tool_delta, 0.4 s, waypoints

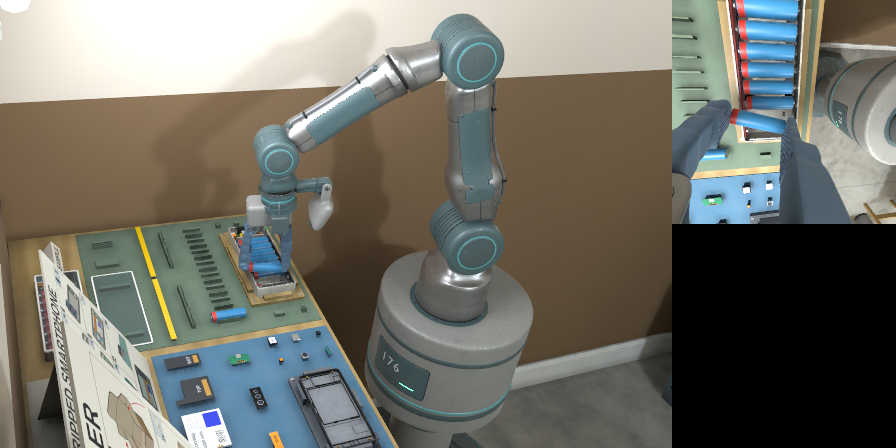R 5 897 1194, 12 99 1, 99 -12 11, 63. Base. Camera 958, 7 55 83, 99 -13 0

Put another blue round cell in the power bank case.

R506512503500504470495 B500500500
